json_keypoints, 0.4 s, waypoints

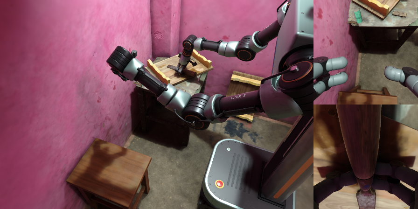R 568 -399 510, 20 -5 -98, 22 98 0, 15, tips 0 -18 128, 12 15 129, -12 13 129. L 638 66 792, 17 -55 -82, -98 -5 -17, 48, tips 0 33 129, 12 -32 130, -12 -32 130. Camera 227 703 1421, 29 -62 -73, -91 -41 -2
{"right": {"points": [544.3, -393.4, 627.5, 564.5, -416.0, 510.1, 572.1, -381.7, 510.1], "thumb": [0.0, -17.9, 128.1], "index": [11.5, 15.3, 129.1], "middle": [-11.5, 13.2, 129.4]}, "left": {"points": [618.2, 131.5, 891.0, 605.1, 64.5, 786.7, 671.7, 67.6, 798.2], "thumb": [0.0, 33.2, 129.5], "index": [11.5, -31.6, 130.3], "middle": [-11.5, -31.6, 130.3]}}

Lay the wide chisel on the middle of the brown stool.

{"right": {"points": [544.7, -393.1, 662.5, 566.6, -408.6, 545.1, 571.0, -388.7, 545.0], "thumb": [0.0, -0.9, 118.1], "index": [11.5, 1.0, 122.1], "middle": [-11.5, -0.4, 122.2]}, "left": {"points": [618.2, 131.5, 890.9, 605.0, 64.5, 786.6, 671.7, 67.6, 798.2], "thumb": [0.0, 33.2, 129.7], "index": [11.5, -32.2, 130.6], "middle": [-11.5, -32.2, 130.6]}}
